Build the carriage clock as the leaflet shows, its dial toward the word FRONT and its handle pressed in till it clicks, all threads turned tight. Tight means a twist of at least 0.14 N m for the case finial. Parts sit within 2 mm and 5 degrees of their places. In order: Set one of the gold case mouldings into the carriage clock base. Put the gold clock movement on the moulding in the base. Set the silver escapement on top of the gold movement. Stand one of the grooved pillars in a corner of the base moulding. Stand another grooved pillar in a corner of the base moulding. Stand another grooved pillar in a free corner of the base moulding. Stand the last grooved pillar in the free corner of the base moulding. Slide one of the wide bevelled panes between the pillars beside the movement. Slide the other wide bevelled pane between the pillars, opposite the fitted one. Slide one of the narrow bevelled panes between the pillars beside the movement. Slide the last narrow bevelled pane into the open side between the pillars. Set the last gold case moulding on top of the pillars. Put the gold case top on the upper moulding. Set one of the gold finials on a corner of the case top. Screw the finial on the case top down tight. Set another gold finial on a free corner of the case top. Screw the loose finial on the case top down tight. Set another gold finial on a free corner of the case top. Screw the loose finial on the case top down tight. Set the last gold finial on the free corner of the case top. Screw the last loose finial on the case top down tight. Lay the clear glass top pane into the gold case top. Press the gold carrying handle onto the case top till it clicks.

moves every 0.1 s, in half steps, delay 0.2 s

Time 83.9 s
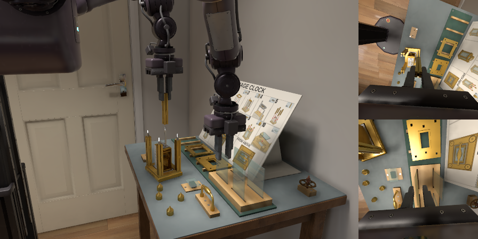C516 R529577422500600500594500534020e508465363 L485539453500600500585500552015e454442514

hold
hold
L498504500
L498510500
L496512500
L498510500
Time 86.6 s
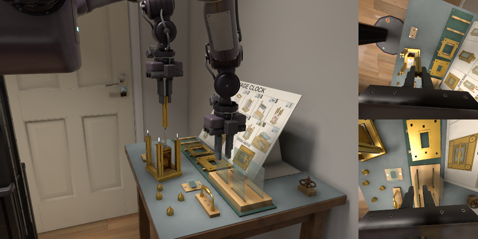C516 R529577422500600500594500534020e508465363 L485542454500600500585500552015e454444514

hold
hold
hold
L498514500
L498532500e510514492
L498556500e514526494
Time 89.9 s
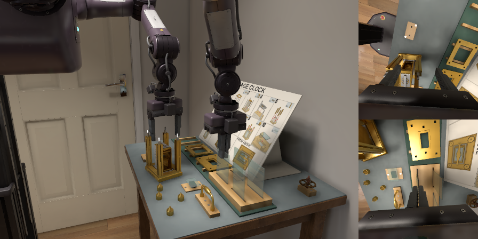C516 R529574422500600500594500534002e508463362 L485570454500600500585500552084e460459511

R461418521498492500500 L508446514e488462508
R447420533498492500500 L525462535500504500500
R435430536500490500500 L545478561500510500500
R433434542500488500500 L558488581500514500500
R429438544500488502500 L564498588500514500500
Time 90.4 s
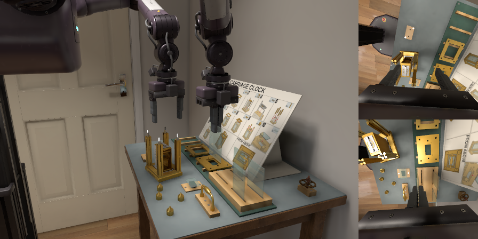C516 R520553427501600500592500538002e507450361 L489556459500600500587500549084e455450516

R427442544500488502500 L564506588500514500500e492498510
R427448542500490500500 L562514586500516500500e502502498
R429458538500490500500e487466544 L554524573500514498500e506522498
R435470534500492500500e481460546 L541534555500510498500e510540500
R445490529500494500500e487478540 L525534537502506498500e512538496
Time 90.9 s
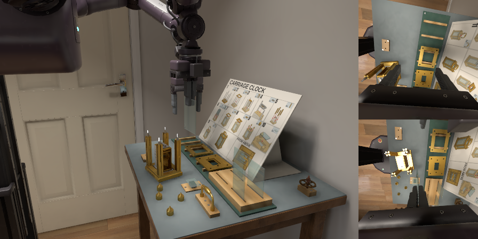C516 R501538439500600500588500548002e504442370 L507558483500600500593500537084e453451519

R459514521 L512528518502504500500
R478530511500498502500 L504518502
R492536502
R498532496 L498498496500500498500
R498522496
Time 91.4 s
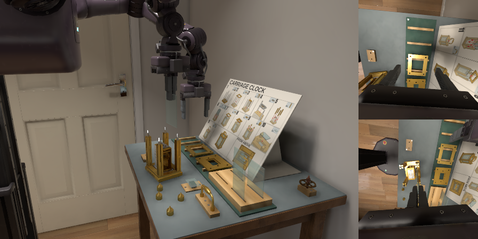C516 R490540445500600499585500552002e503442378 L512565490500600500595501532084e455457518

R498510498
hold
R498500498
hold
hold
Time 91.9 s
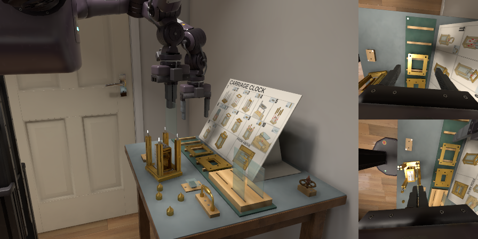C516 R490544445500600500585500552002e503444379 L512565490500600500595500532084e454457519

hold
hold
L498498496
hold
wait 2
R500504498
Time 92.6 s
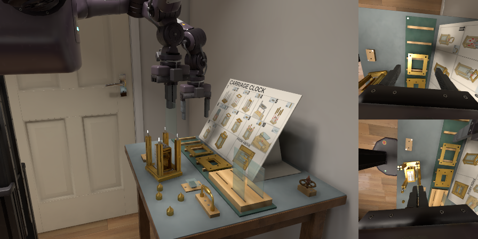C516 R490544445500600500585500552002e503444379 L512565489500600500595500532084e454457518

R500510498500498500500
R498512498
R498512498
R498510498
R498508498
hold
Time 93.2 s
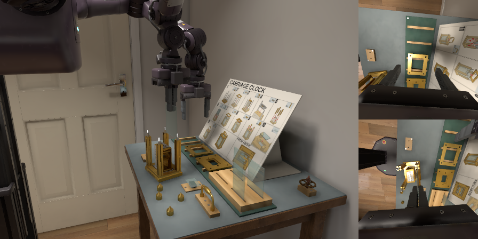C516 R491547445500600500585501553002e504446380 L512565489500600500595500532084e455457518

hold
hold
R498510498 L498498498500500500514
R498526498
R498546498e504524512
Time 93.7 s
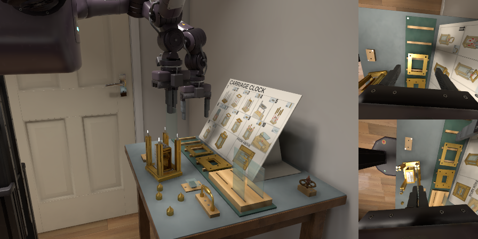C516 R491550445500600500585500553002e504447380 L512565489500600500595500532084e454457518

R498564498502500498500e504532516
R498570498 L498500498
R498566498
R498554498
R500542498
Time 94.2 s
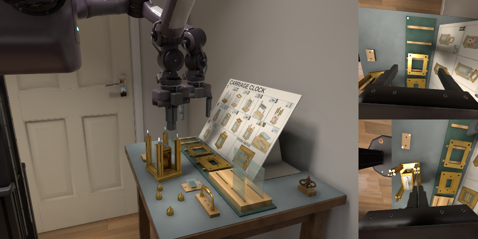C516 R491567445500600500585500553002e505456384 L512565489500600499595500532098e455457518

R498528498
R498516498500500500500
R498506498
hold
hold
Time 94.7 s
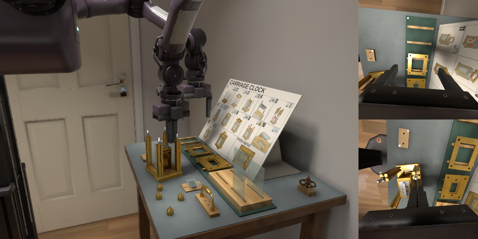C516 R491573445500600500585500553002e505461386 L512565489500600499595500532098e455457518

R498500498500500500518
hold
hold
L498498498
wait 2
R498490498
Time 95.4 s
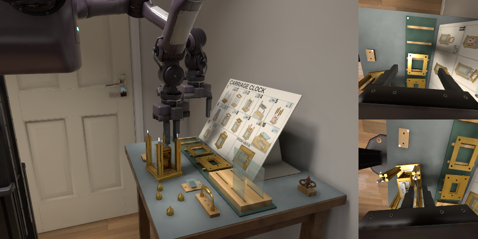C516 R491573445500600500585500553020e505461386 L512565489500600499595500532098e455457518

R498478498
R500462498
R500446496e498464490
R514442486500502500500
R537448471500504500500
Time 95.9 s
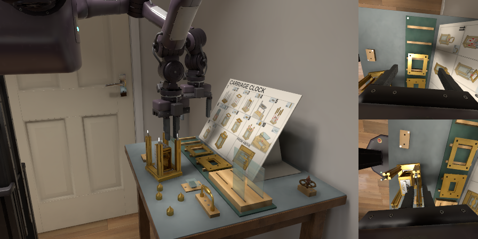C516 R491567445500600500585500553020e505456384 L512565489500600499595500532098e455457518

R557460455500506500500
R573470446500508500500
R582480438500508500500
R582486438500508500500e499484446
R582490440500510500500
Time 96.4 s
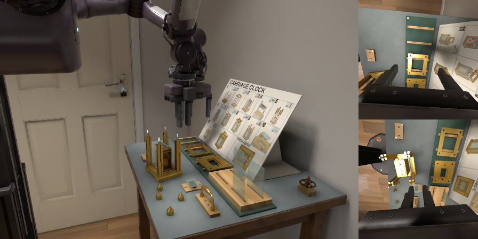C516 R505556435500600500588500548020e506449368 L512565489500600499595500532098e455457518

R582494440500510500500
R582500440500510500500
R582504440500510498500
R580510440498510498500e505526476
R575514442498508500500e504530482
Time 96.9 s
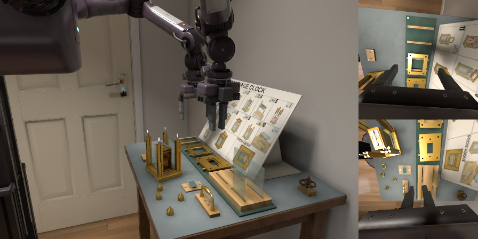C516 R528555419500600501592500540020e506448356 L512565489500600500595500532098e454457518

R569522450500506500500e506540490
R555526459500506498500e506538496
R537532471
R518536484
R504532496
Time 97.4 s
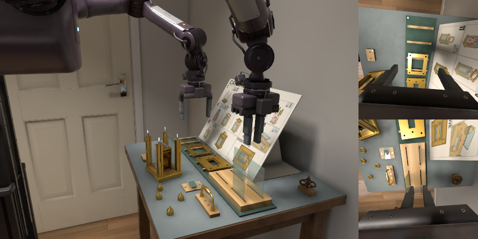C516 R547561405500600500594500534020e507457352 L513565489500600500595500532098e455457518

R498520500500502500500
R496510502
hold
hold
hold
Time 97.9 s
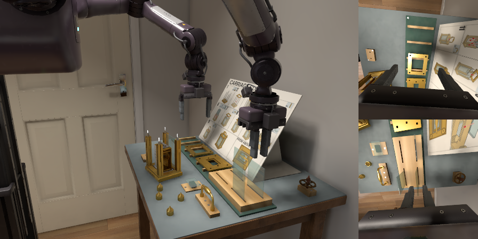C516 R549567404500600500594500533020e507460353 L513565489500600500595500532098e455457518

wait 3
R496498500
hold
hold
R498510500
R498524500
R496536498
R496536498
R496528500
